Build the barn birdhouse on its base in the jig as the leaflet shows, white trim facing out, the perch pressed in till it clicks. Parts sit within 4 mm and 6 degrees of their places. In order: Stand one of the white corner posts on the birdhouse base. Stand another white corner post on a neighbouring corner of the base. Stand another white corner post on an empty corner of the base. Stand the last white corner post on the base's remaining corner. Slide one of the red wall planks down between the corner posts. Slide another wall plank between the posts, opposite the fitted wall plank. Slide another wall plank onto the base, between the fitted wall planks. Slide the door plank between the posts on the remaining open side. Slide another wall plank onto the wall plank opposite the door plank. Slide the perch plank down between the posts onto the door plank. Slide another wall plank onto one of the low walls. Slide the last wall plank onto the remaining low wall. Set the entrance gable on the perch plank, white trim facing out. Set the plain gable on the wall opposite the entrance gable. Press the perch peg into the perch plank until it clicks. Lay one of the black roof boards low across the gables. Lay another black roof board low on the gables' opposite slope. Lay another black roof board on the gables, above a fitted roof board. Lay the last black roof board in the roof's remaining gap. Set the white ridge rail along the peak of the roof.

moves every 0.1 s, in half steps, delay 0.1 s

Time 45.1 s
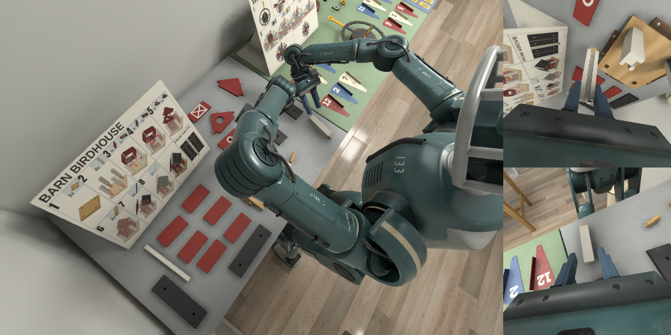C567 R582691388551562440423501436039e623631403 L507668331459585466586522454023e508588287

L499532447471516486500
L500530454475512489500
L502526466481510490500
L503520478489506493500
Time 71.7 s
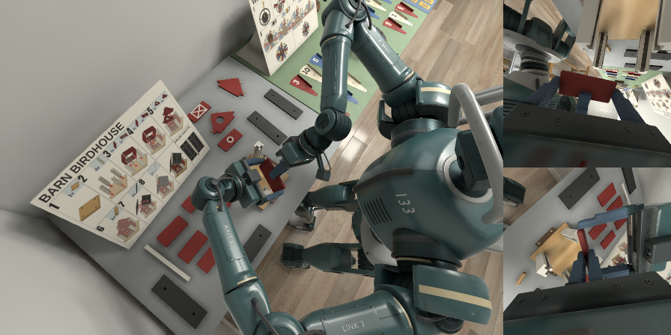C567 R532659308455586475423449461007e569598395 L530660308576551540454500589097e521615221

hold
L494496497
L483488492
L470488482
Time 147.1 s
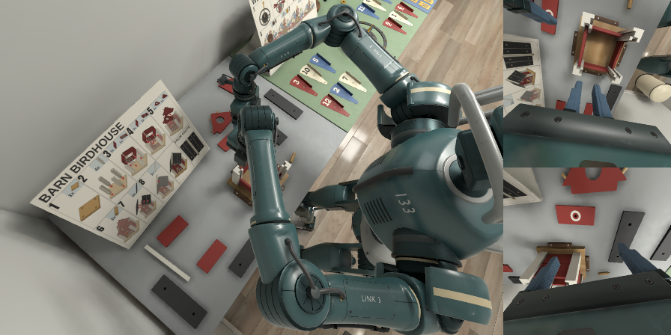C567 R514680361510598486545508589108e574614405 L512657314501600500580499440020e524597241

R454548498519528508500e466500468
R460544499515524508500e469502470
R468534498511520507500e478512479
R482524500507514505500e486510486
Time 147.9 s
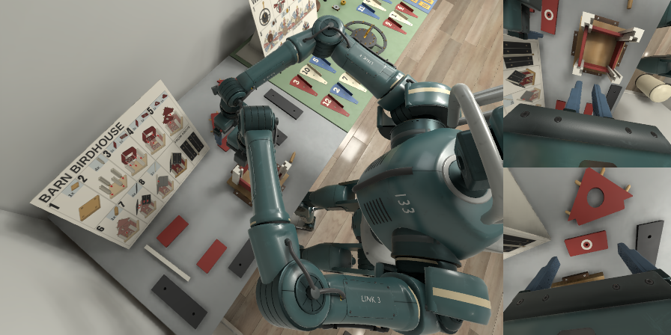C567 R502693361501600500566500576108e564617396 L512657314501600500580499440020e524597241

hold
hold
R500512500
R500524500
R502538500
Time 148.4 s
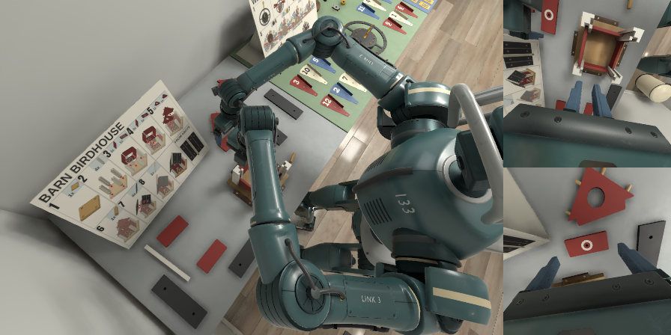C567 R502695361500600500565500576108e564617396 L512657314501600500580499440020e524597241

R500546500
R500544500
R500534500
R500522498
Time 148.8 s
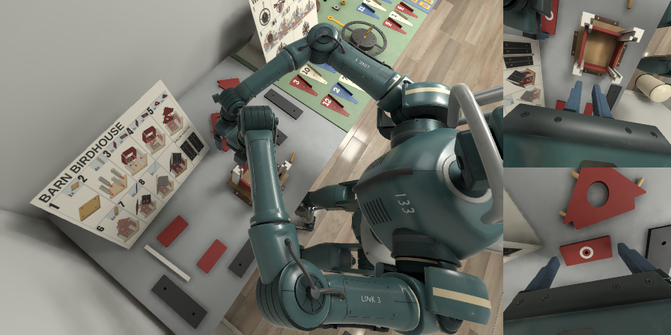C567 R502704361501600500565500576108e563622395 L512657314501600500580499440020e524597241

R500512498
R500508500
R500506500
hold
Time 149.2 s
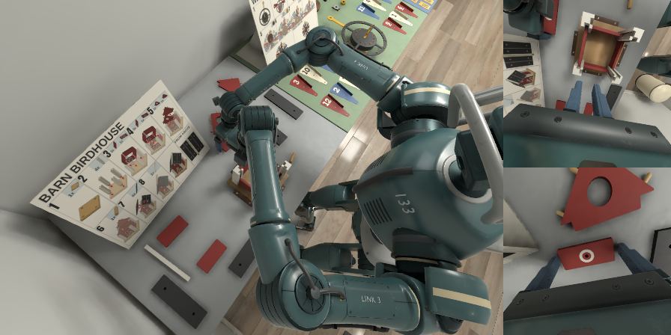C567 R502707361501600500565500576108e563624395 L512657314501600500580499440020e524597241

R500500500
R500500500500500500460
R500500500500500500460
R500500500500500500460
R500500500500500500460
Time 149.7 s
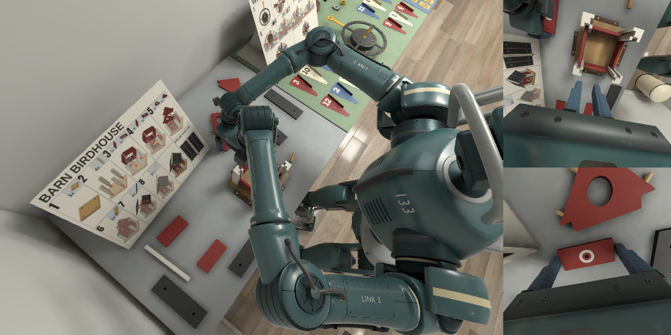C567 R502707361501600500565500576097e563624395 L512657314501600500580499440020e524597241

R500500500500500500490
R500500500500500500490
R500500500500500500490
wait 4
R500486500 L500500498501494494508
R500468500500498500500 L503500494503486488500
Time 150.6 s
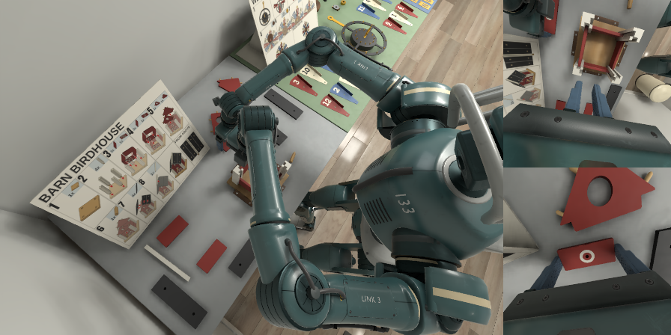C567 R502707361501600500565500576095e563624395 L512657314501600500580499440020e524597241

R502448498500494502500 L507500491506478481500
R507432493500490502500 L507500489509474477500
R512422485497480506500 L505498489509472477500
R517418476497470508500 L507498489507472475500
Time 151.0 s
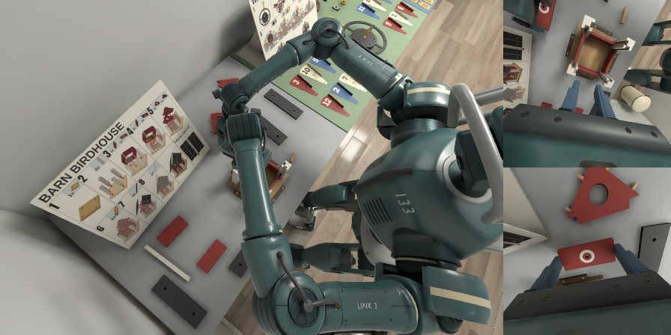C567 R503694360499600500560501580095e565619397 L513657312515599507589489455028e523600237

R524422471499466510500e522456515 L509498491505472472500
R525426465499464512500 L507498489503474472500
R527436459498464514500 L505498489503474474500
R530448451498466514500 L505498489503474474500
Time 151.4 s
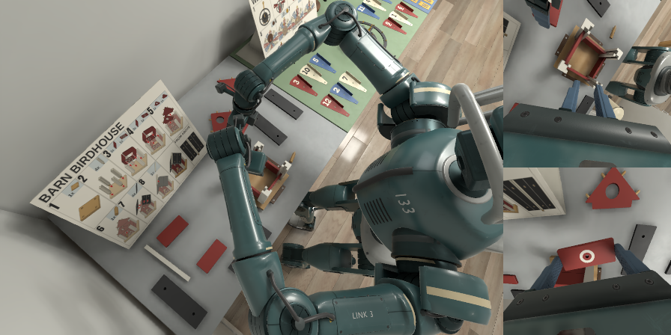C567 R508677352490599497537507593095e570610401 L515656310533593515592472473028e522604232

R533460446498468514500 L507498489501474472500
R533466442496468516500 L507496489500476470500
R533472444496466516500 L505496489498476469500
R531474443498466516500 L505496491498476469500
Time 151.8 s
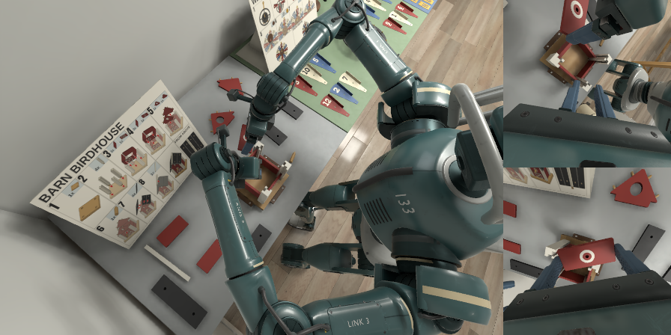C567 R515668340479597491511512599095e574605403 L517655308548584524587452491028e521609227

R532476441500468518500 L507496491496478469500
R532478439500468518500 L505496489496480469500
R532480439502468518500 L505496489496480469500
R532482437501468520500e490480485 L505496489494480469500e501512488
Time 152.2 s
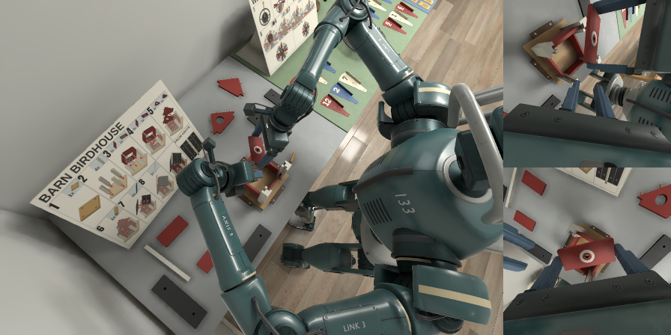C567 R523663327470594484485512598095e574603402 L518655305562572531574433506028e520614224

R532488436501470522500 L506496487492480469500
R530494435503472523500 L505494489492482469500
R523500442504476519500 L503496490493486473500
R516502456502482514500 L501498492495490477500
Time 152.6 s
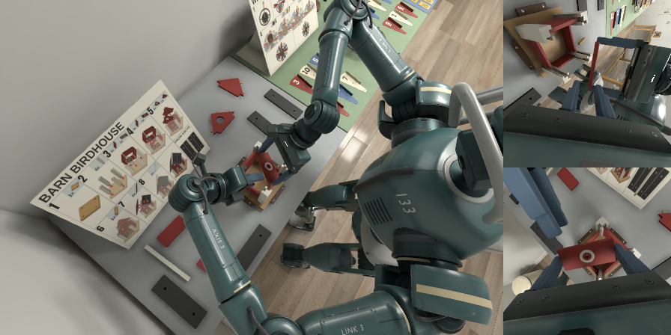C567 R529660313458588478462505592095e571600398 L519653303573558537555419520028e520617221

R510504471501488508500 L502498496496494485500
R506504485501492504500 L502498498499496492500
R503502494
L500500500500500500500
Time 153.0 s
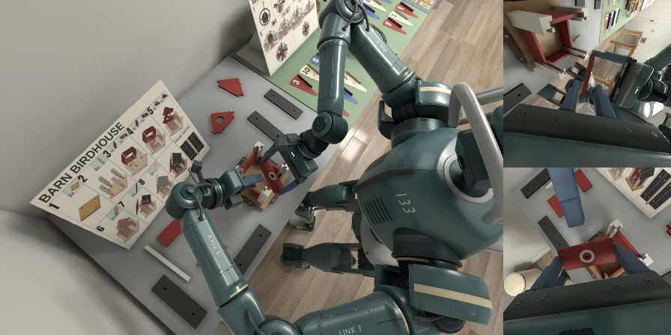C567 R531661308455586476454501589095e567599394 L519653302576551540545414524028e520619219

hold
hold
hold
L510506503
L519512508
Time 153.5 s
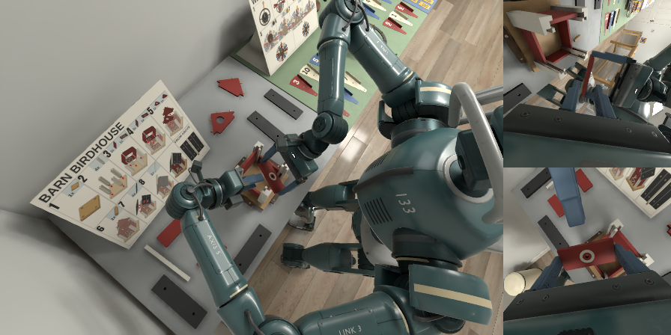C567 R532661308455586476454501589095e567599394 L519653302576551539546414524028e520619219

L527518513
L530520516
L529518514
L521514511
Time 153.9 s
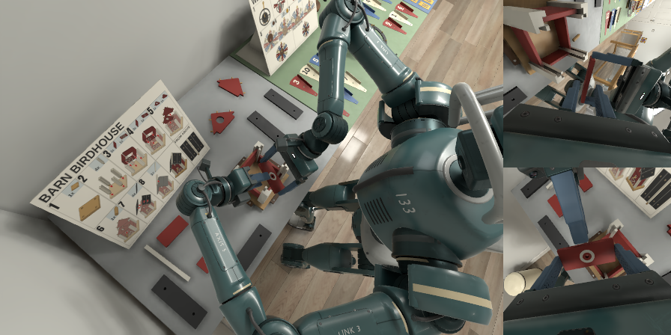C567 R532661308455586476454501589095e567599394 L525657305576551539546414524028e520621219

L515510508
L511508505
L507506505
hold
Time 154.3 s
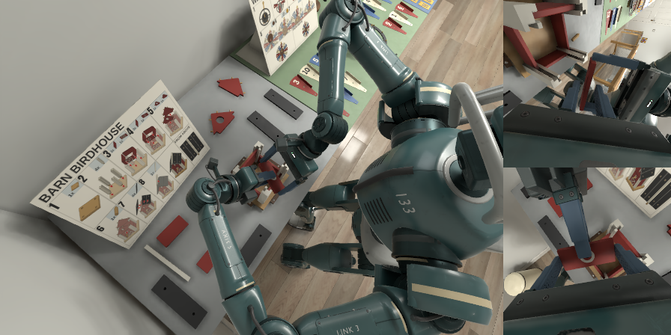C567 R532661308455586476454501589095e567599394 L529659307576551539546414524028e520622219

hold
L500500500500500500472
hold
hold
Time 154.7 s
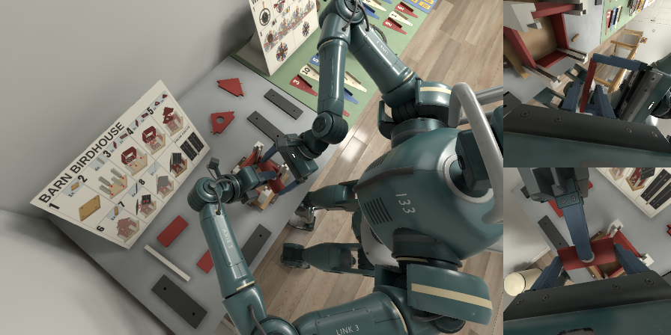C567 R532661308455586476454501589095e567599394 L529659307576551539546414524023e520622219

hold
hold
hold
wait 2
R500500500500500500514
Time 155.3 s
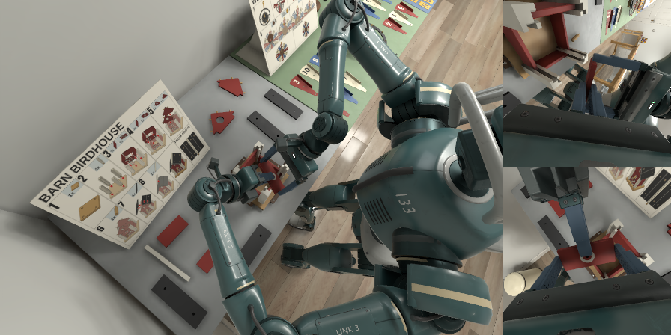C567 R532661308455586476454501589095e567599394 L529659307576551539546414524007e520622219

hold
hold
hold
R504492500
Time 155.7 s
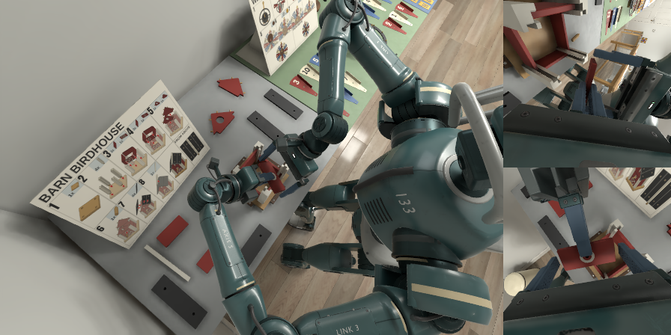C567 R532661308455586476454501589109e567599394 L529659307576551539546414524007e520622219

R511480505
R518464514
R527446528502500496500e539470523
R533436542503500492500e556468533 L502498500501502504500
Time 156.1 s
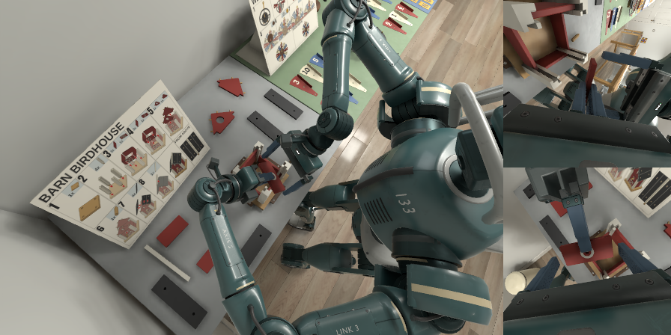C567 R534657309455586476454501589109e570597396 L529659307576551539546414524007e520622219

R537434555505500489500 L504496500503504510500
R538434563506502487500 L508496503506508519500
R540432564506502487500 L509496505507514527500
R545432558505500489500 L507494505506516529500e501466506
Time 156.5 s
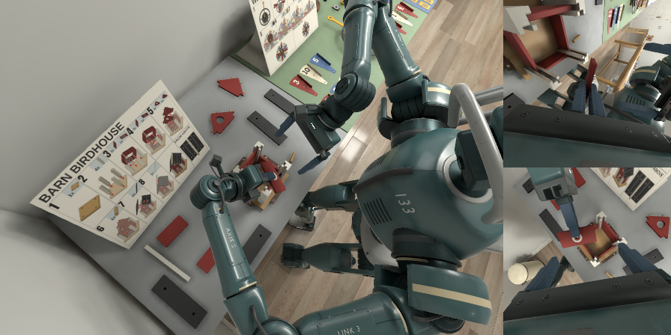C567 R541642321461590479455501589109e583592404 L530659307573556538553418520007e521621219

R549432557505500489500 L507496505506518529500
R548440548505500491500 L508498503506518529500
R544452536505500493500 L506498503506518529500
R533466524 L504500502504520529500
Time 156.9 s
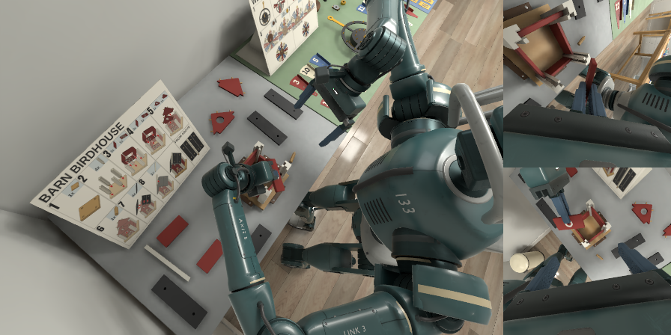C567 R551628333468593482455501589109e596591411 L532658308564570532572431508007e521614220

R521480513502500498500 L503500504504520529500
R511490505 L503500504502520529500
L502500502502520529500
L502502502502520529500
